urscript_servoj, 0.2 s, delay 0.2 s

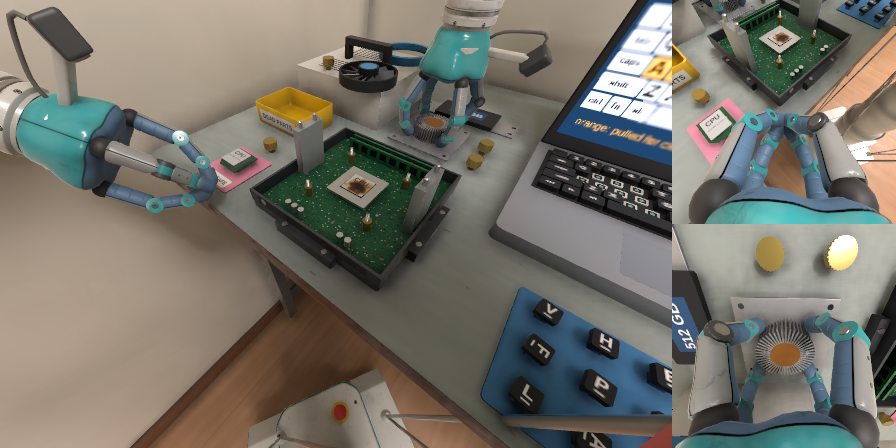R joints 97 60 -124 105 98 -45 -20, 433 -304 868, 0 1 -100, 27 96 0, 59, tips 0 -35 123, 37 0 123, 0 37 123, -35 0 123. L joints 41 35 -49 95 -79 63 -109, 388 31 891, -23 -79 -57, -79 -18 58, 0, tips 0 6 122, 7 0 122, 0 -7 122, -7 0 121. Torso joints 477. Base. Head -21 50. Camera 148 -28 1066, 60 -23 -77, -36 -93 0
servoj([1.6859, 1.0518, -2.1575, 1.8317, 1.7067, -0.7912, -0.3427]) # right
rq_move(136) # right
set_thumb([0.000, -0.035, 0.123]) # right
set_index([0.037, 0.000, 0.123]) # right
set_middle([0.000, 0.037, 0.123]) # right
set_ring([-0.035, 0.000, 0.123]) # right
servoj([0.7130, 0.6181, -0.8611, 1.6585, -1.3847, 1.0909, -1.8951]) # left
rq_move(255) # left
set_thumb([0.000, 0.006, 0.122]) # left
set_index([0.007, 0.000, 0.122]) # left
set_middle([0.000, -0.007, 0.122]) # left
set_ring([-0.007, 0.000, 0.121]) # left
set_torso([0.477])
set_base([0.000, 0.000, 0.0000])
set_head([-0.3717, 0.8729])

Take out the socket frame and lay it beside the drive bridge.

servoj([1.7052, 1.0667, -2.1538, 1.8486, 1.7104, -0.8055, -0.3320]) # right
rq_move(130) # right
set_thumb([0.000, -0.037, 0.123]) # right
set_index([0.038, 0.000, 0.123]) # right
set_middle([0.000, 0.038, 0.123]) # right
set_ring([-0.037, 0.000, 0.123]) # right
servoj([0.7257, 0.5941, -0.8681, 1.6265, -1.3894, 1.0878, -1.9022]) # left
rq_move(251) # left
set_thumb([0.000, 0.008, 0.123]) # left
set_index([0.008, 0.000, 0.123]) # left
set_middle([0.000, -0.008, 0.123]) # left
set_ring([-0.008, 0.000, 0.123]) # left
set_base([0.000, 0.000, 0.0001])
